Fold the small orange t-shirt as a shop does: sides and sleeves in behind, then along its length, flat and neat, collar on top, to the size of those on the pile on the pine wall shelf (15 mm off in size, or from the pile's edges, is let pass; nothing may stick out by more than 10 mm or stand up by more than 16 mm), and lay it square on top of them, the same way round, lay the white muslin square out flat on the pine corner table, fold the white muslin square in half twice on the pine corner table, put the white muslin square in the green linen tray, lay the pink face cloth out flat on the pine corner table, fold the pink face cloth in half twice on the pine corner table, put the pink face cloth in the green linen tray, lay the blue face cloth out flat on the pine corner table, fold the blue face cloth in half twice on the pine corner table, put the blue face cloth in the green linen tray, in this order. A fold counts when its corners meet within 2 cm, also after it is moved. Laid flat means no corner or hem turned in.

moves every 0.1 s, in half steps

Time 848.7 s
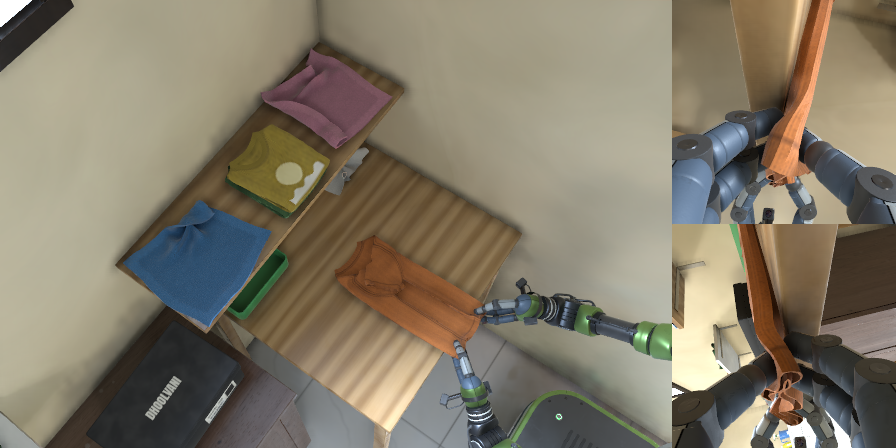C564 R571926394401514495515598490000t500494647i512508648m488508648e681878357 L555926370477513596486402510000t500508647i512493647m488494648e613878268

Rt500532479i500475486m500476486 Lt500465476i500529484m500526484
Ri500475486
Rt500531480i500475486m500476487
Rt500531479i500474486
Rt500532478m500475486
Ri500473485m500474486 L501498497
R507494496497498499500t500533478 L506494492499502496500
R514488491494496496500 L509488484497504492500
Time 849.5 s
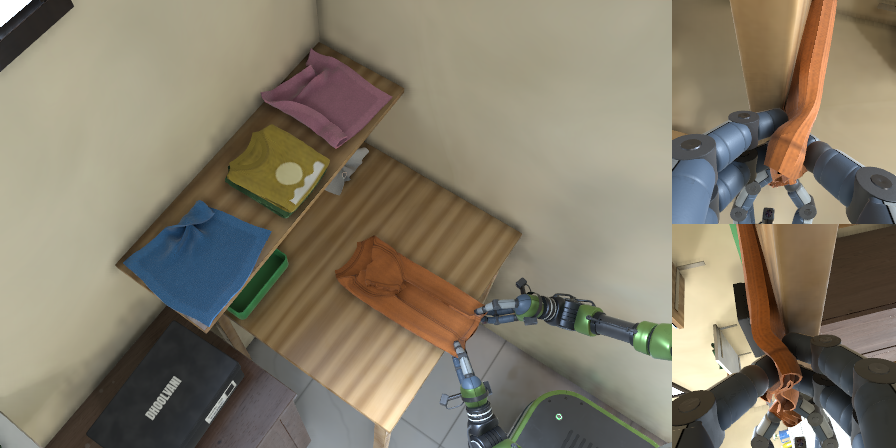C564 R571926394401514495515598490000t500495646i512507647m488507647e681878357 L555926370478513597486402510000t500507646i512494647m488494647e614878268

R521484487494494494500 L512484479495506491500
R523480486493494492500 L514480474494508489500
R524480483492494490500 L516480473494508489500
R524478483490496491500 L518478473494508487500
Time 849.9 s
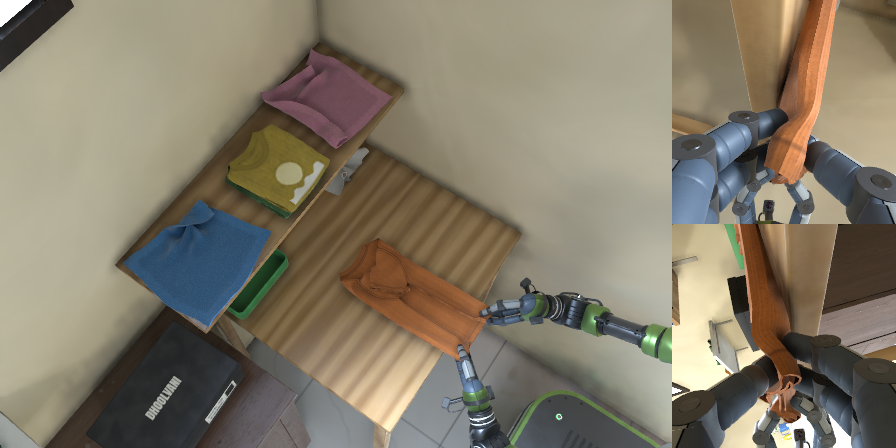C564 R574923392402518491519597487000t500495646i512507647m488507647e686877353 L557923367482517597481403514000t500507646i512494647m488494647e619877263

R527476480490496489500 L523476473494506487500
R533474478490498489500 L526474472494504487500
R536470475490498489500 L533472472494502487500
R538470474489500487500 L537470471491500486500
